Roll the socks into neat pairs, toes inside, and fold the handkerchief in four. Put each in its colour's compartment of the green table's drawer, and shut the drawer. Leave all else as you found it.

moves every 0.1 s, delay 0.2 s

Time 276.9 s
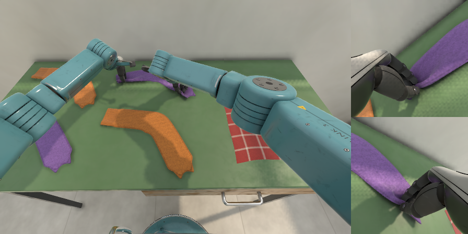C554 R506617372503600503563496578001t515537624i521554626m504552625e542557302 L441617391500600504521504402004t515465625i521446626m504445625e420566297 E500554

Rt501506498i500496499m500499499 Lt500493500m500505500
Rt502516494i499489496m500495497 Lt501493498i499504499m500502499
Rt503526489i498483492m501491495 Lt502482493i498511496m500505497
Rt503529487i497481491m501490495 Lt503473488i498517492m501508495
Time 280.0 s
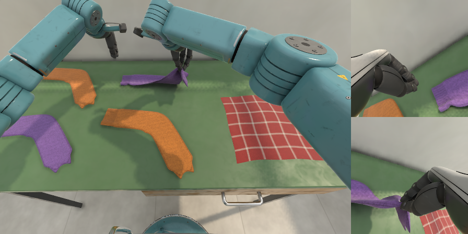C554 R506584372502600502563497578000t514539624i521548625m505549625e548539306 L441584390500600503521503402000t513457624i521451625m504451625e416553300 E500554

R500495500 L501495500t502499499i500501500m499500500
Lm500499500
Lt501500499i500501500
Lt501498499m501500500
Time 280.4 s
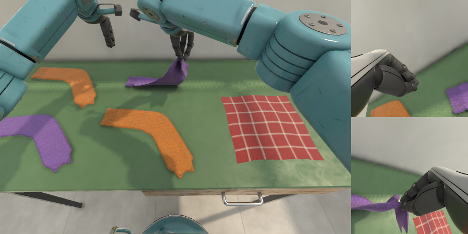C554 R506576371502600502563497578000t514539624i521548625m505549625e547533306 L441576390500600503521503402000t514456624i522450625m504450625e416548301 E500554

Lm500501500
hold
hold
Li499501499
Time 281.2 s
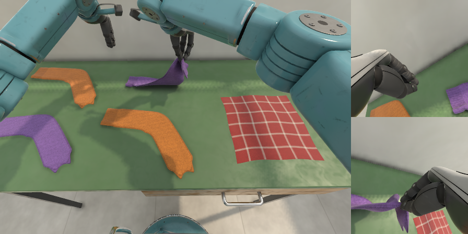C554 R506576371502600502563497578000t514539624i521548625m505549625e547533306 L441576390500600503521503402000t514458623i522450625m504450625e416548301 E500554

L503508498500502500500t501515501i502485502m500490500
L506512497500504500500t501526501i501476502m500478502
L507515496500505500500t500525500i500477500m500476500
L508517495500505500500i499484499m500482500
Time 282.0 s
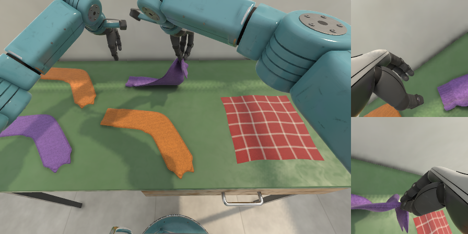C554 R506576371502600502563497578000t514539624i521548625m505549625e547533306 L445584388500600503512503401048t514485624i522422626m504423625e415554299 E500554

L508518495500505500500
L509518495500506500500
L509517495500506500500
L509517495500505500500e499505497
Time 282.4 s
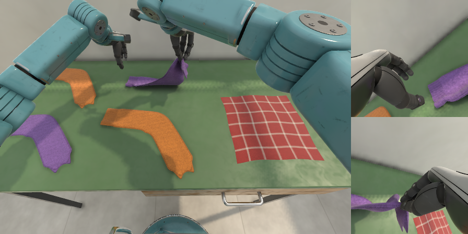C554 R506576371502600502563497578000t514539624i521548625m505549625e547533306 L449592386500600503504503400049t515485625i521421625m504421625e414558297 E500554

L508517496500505500500
L507515496500505500500
L507513496500504500500
L504507498
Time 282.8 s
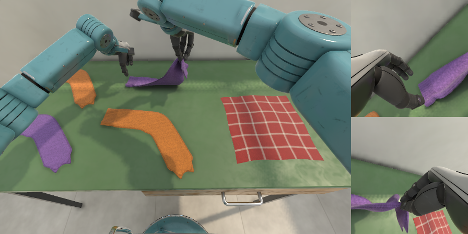C554 R506576372502600502563497578000t514539624i521548625m505549625e547533306 L452599384500600504496504400049t515485625i521421625m504421625e414562296 E500554

L502503499
hold
hold
hold
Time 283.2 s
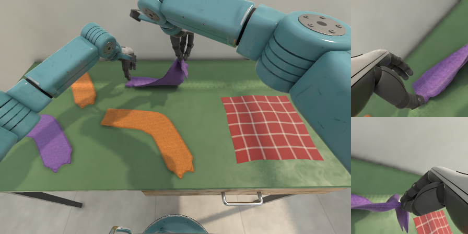C554 R506576372502600502563497578000t514539624i521548625m505549625e547533306 L454603383500600504492504400049t515485625i521421625m504421625e414563295 E500554

L500509500t500496500i500502501m500503500
L500518500t500494500i500505501m500505500
L500525500i500505500m500505500
L500526500t500495500i500506500m500505500
L500526500t500495500i500507500m500505500
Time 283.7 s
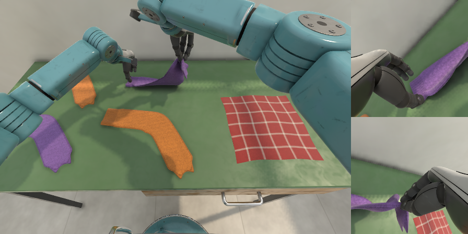C554 R506576372502600502563497578000t514539624i521548625m505549625e547533306 L454606383500600504492503400044t515482625i521423626m504424625e414565295 E500554

L499522500t500495500m500505500
L500513500t500495500i500506500m500505500
L500504500t500494500i500507500m500505500
Li500507500m500505500
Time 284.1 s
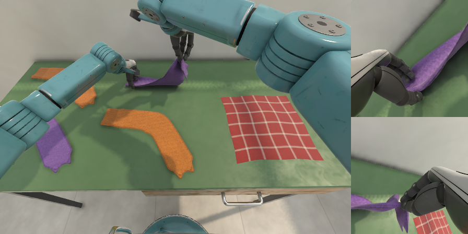C554 R506576372502600502563497578000t514539624i521548625m505549625e547533306 L454617383500600503493503400031t515476625i521430626m504430625e416569293 E500554

Lt500492499i500507499m500505500
Lt500492499i500507499m500505500
Lt500492499i500506500m500505500
Lt500493499i500505500m500505500
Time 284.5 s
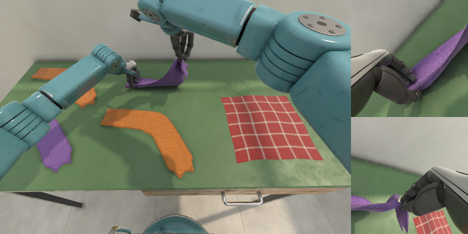C554 R506576372502600502563497578000t514539624i521548625m505549625e547533306 L454617383500600504492504400022t515474625i521438626m504436625e416569294 E500554

Lt500494500i500505500m500505500
Lt500495500i500506500m500505500
L500504498499500500500t500495500i500506500m500505500
Lt500494500i500507499m500505500
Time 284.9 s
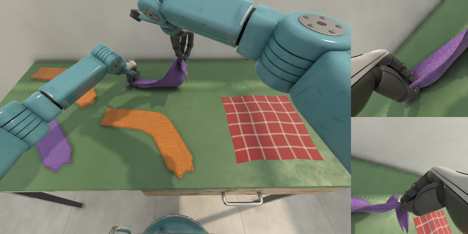C554 R506576372502600502563497578000t514539624i521548625m505549625e547533306 L454617383500600504492504400008t515466624i521444626m504442625e416569293 E500554

L500504499t500494500i500507498m500505500
Li500504499m500506500
Lt500498499m500506499
Lt501490497i499506498m500503498
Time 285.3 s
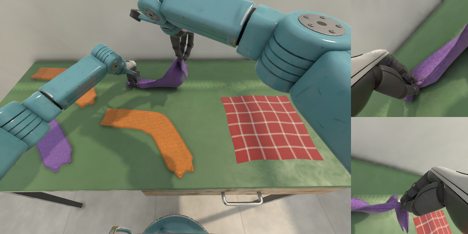C554 R506576372502600502563497578000t514539624i521548625m505549625e547533306 L454617383500600504492504400001t515464626i521448626m504447626e416569294 E500554

L499502498t502479493i498513495m500505497
L499491498t503469488i498518492m501508495
L499476500t504468487i498521491m501509495
L498461502500499500500t504468486
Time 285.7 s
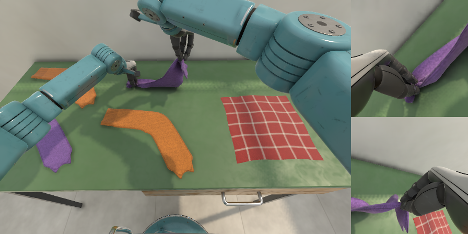C554 R506576372502600502563497578000t514539624i521548625m505549625e547533306 L454617383500600504492504400000t515464626i521449626m504449626e416569294 E500554

L495454503500497500500
L489453506500494500500e495477508
L484455509500490500500e497475509
L480456511500487500500
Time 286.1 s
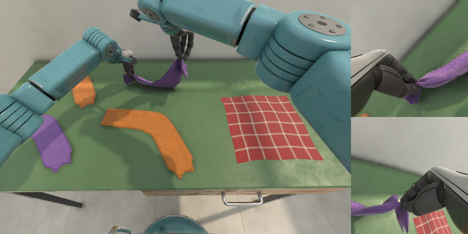C554 R506576372502600502563497578000t514539624i521548625m505549625e547533306 L453603383500600503494503400000t514463626i520449626m504449626e414564295 E500554

L478458512500486500500
L480464511500488500500
L484472509500490500500
L491484506500494500500
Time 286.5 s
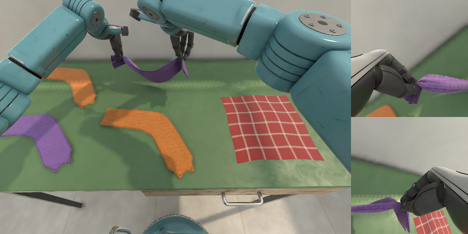C554 R506576371502600502563497578000t514539624i521548625m505549625e547533306 L445584387500600504511504401000t514463626i520449626m504449626e414554299 E500554

hold
L500500500
hold
hold
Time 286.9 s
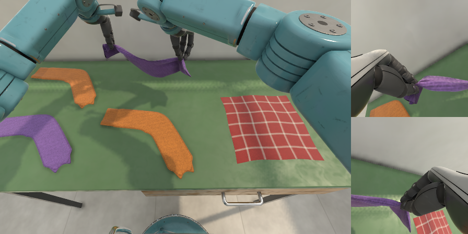C554 R506576371502600502563497578000t514539624i521548625m505549625e547533306 L441576390500600503521503402000t514463625i520449626m504449626e416548301 E500554

hold
hold
hold
hold
hold
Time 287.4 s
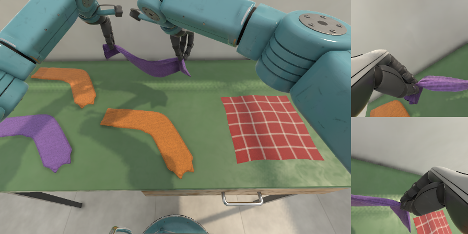C554 R506576371502600502563497578000t514539624i521548625m505549625e547533306 L441576390500600503521503402000t514463625i520449626m504449626e416549301 E500554

hold
B499502500
B498508500
B497517500
L498500500 B496525500
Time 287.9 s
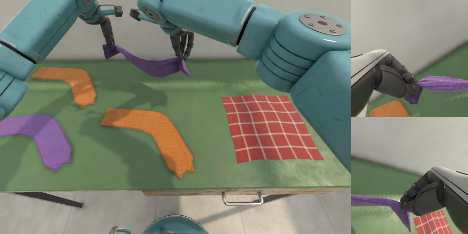C554 R506576371502600502563497578000t514539624i521548625m505549625e547533306 L441576390499600503521503402000t514463625i520449626m504449626e416549301 E500554

B494532500
B493539500
B492545500
B491551501
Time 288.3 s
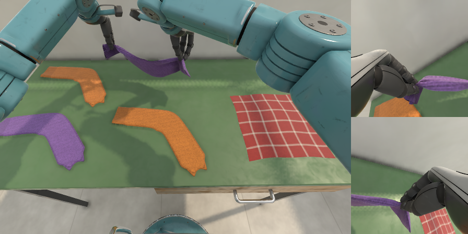C554 R506576371502600502563497578000t514539624i521548625m505549625e549533306 L441576390499600503521503402000t514463625i520449626m504449626e418549301 E500554

B490556501
B489560500
B489564500
B488566500
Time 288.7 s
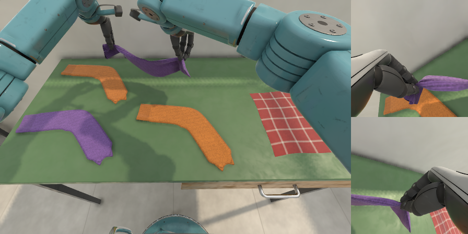C554 R506576371502600502563497578000t514539624i521548625m505549625e551533306 L441576390499600503521503402000t514463625i520449626m504449626e419549301 E500554

B488568501
B488569501
B488570500
B488569500
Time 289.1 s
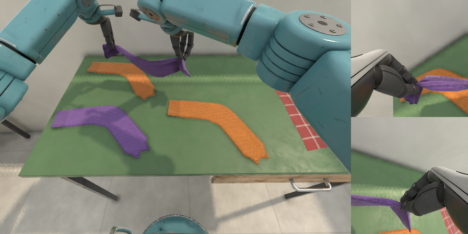C554 R506576371502600502563497578000t514539624i521548625m505549625e551533306 L441576390499600503521503402000t514463625i520449626m504449626e420549301 E500554

B488567500
B488564500
B489560500
B490556501
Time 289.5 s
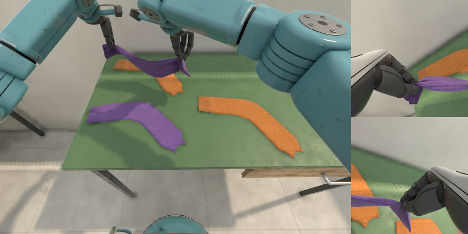C554 R506576371502600502563497578000t514539624i521548625m505549625e551533306 L441576390500600503521503402000t514463625i520449626m504449626e420549301 E500554

B491552501
B492546500
B493539500
B494533500
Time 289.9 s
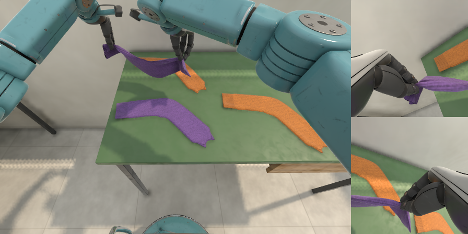C554 R506576371502600502563497578000t514539624i521548625m505549625e550533306 L441576390500600503521503402000t514463625i520449626m504449626e419549301 E500554

B495526500
B497518500
B498510500
hold
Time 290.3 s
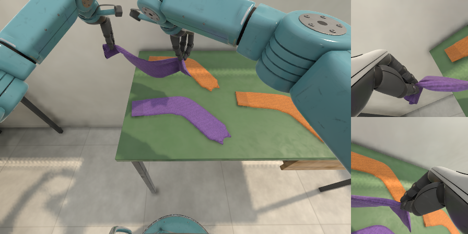C554 R506576371503600502563497578000t514539624i521548625m505549625e549533306 L441576390500600503521503402000t514463625i520449626m504449626e417549301 E500554

hold
hold
hold
hold
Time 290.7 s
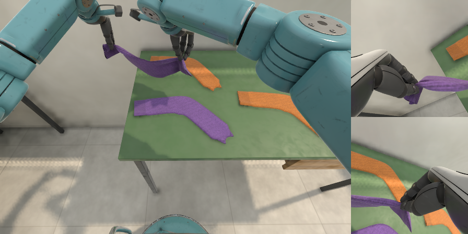C554 R506576371502600502563497578000t514539624i521548625m505549625e547533306 L441576390500600503521503402000t514463625i520449626m504449626e416549301 E500554

hold
hold
hold
hold
hold
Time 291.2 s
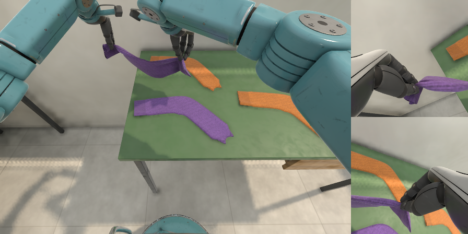C554 R506576371502600502563497578000t514539624i521548625m505549625e547533306 L441576390500600503521503402000t514463625i520449626m504449626e416549301 E500554

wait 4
R511500496 L511500498
R523500491 L523500495499501500500
R534500488499501501500 L534499493499502500500
R538499486499502501500 L538499491499502500500
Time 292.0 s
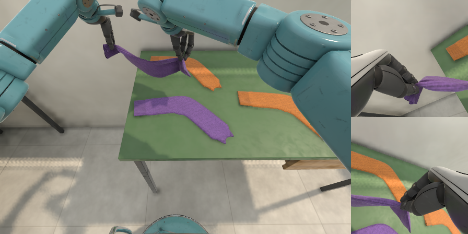C554 R508576371502600502563497578000t514539624i521548625m505549625e550533306 L442576390500600503521503402000t514463625i520449626m504449626e417549301 E500554

R540499484 L541499491499502500500
R541500484499501500500e546500495 L542500491499502500500
R542500484499501501500e545499492 L543499491499503500500
R541500484499501501500e542500490 L542500490499503500500
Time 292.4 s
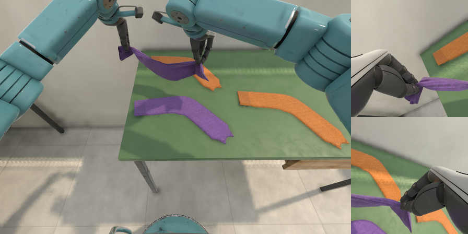C554 R523576365502600502564498577000t514539624i521548625m505549625e569535307 L458576386500600502518502402000t514463625i520449626m504449626e423549303 E500554

R538502483 L539501489499502500500
R534505483499501500500e535499487 L534505488499502499500
R523511481499501500500e526497489 L523512485
R511519478499501500500e518502492 L511519481499501500500
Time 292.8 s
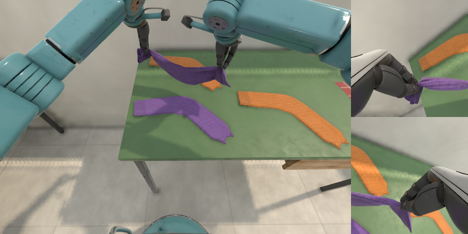C554 R540576358500600501565499576000t514539624i521548625m505549625e587535303 L475576382500600501514501401000t514463625i520449626m504449626e433549304 E500554

R499527475e509511496 L499526477
R493531474e502514498 L492531474500500500500e475524489
R489532472501500499500e497507501 L489533472502500500500
R488532471e495505502 L489532471
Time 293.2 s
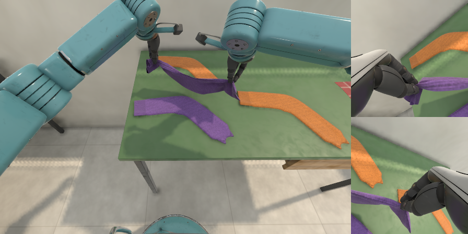C554 R546583349500600501566499575000t514539624i521548625m505549625e596536299 L481583374500600500513500401000t514463625i520449626m504449626e432556303 E500554

R488532471501500498500e492504504 L489533471502500500500
R488531471501500498500e487501506 L489532471502500500500
R489530471502500498500e485502507 L489531471502500500500
R489529472502500498500e484509506 L489529472502500500500
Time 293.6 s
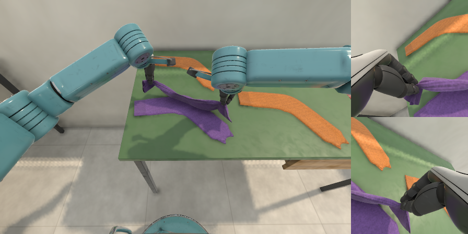C554 R541597337502600502565497576000t514539624i521548625m505549625e594539300 L477597362500600503513503401000t514463625i520449626m504449626e420567296 E500554

R490525475 L490525475502500501500
R491520478501500499500 L492519478502500501500
R494514483e488509503 L494514482
R495509487501500499500e489503504 L495509487
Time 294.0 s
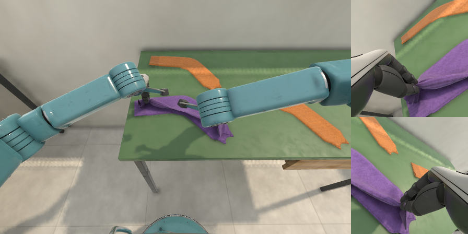C554 R537609326504600505565493575000t514539624i521548625m505549625e588543302 L472609351500600507513507401000t514463625i520449626m504449626e412575288 E500554

R497504493e493500502 L497505494500500500500
L499502498
hold
hold
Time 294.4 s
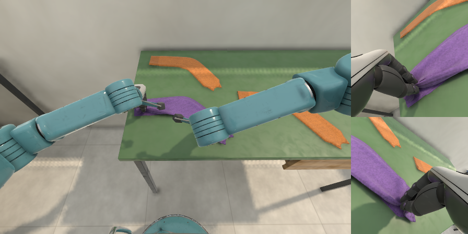C554 R535614320506600507565491575000t514539625i521548625m505549625e584545303 L470614345499600508513508401000t514463625i520449626m504449626e408577284 E500554

hold
hold
Rt503523490i498488494m500494496 Lt503474489i499516493m500506496
R499500499t502504497i500506500m499510500 L500500499t502494496i501498499m500491499
R499500499499500500500t501481500i501526502m499522501 L500500498t501518500i501478501m500480501
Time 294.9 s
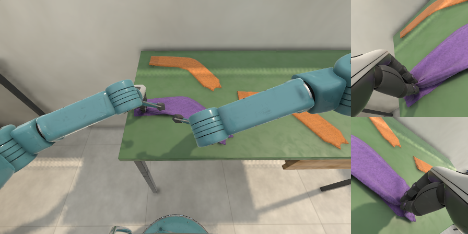C554 R535614320506600507565491575000t514539625i521548625m505549625e584545303 L470614345499600508513508401000t514463625i520449626m504449626e408577284 E500554

R498500498499500501500t502472500i502532500m499526500 L500500497499500500500t501527500i500472500m501476501
R497500497t501472501i501528499 L500500496t500528500i499474499m500482500
R496500495t500485500i500513499m500515500 L501500494t500515499m500486499
R493500492m500508500e491496504 L501500490t500505499i500495499
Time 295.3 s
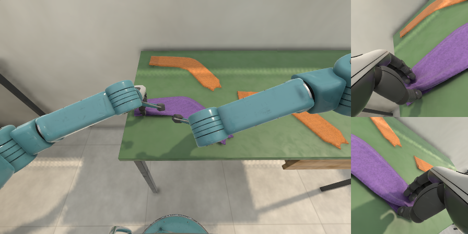C554 R534614319505600506565492575037t515521624i521574626m504571625e583546303 L470614344499600507513507401037t515480625i521427627m504428626e408578284 E500554

R491500489499500500500t500499500e486492505 L502500486m500495500
R489500488e484494505 L502500484
R488498487e483495504 L502498483
R490491488500499500500e487492504 L500491484499500500500
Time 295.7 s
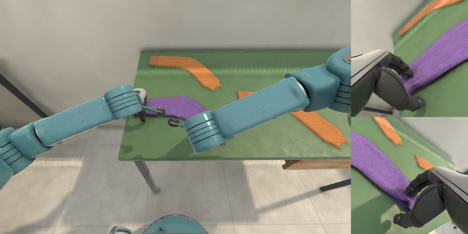C554 R531614316505600505565493575056t515511624i521582626m504582625e580544304 L471614339499600507512507401055t515489624i521418625m504418625e408578283 E500554

R492484491500497500500 L497483487
R497481495500491500500 L489477492499502500500
R502481501499485500500 L480475496499504500500
R507488505499478500500 L469478499499506500500e468479490
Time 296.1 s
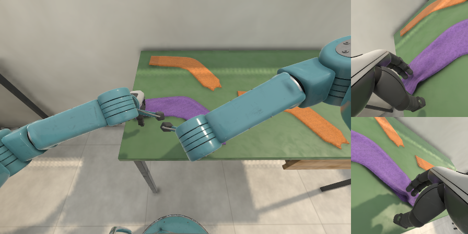C554 R527609311505600506563493578056t515511624i521582626m504582625e575541306 L471609333499600507512507401056t515489624i521418625m504418625e406578282 E500554

R510496507499472500500 L462483501499508500500e462476483
R512500508499469500500 L458486502498508500500
R512500508499469500500e543482482 L458487502498508500500
R512500509499469500500e543483478 L458487502498508500500
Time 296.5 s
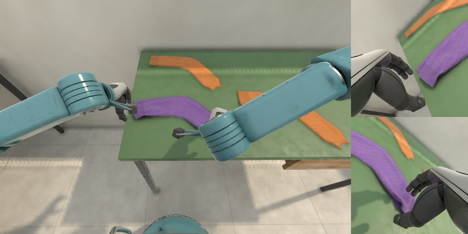C554 R530605313503600506532494594056t515511624i521582626m504582625e584533304 L457600333500600505502505400056t515489624i521418625m504418625e394571278 E500554

R511500509499469500500e542486475 L458486502499508500500
R511500508499469501500e543495470 L457486503499508501500
R511500508499468501500e543505466 L457487503498508501500
R512500509499469500500e540508466 L458487502498508500500
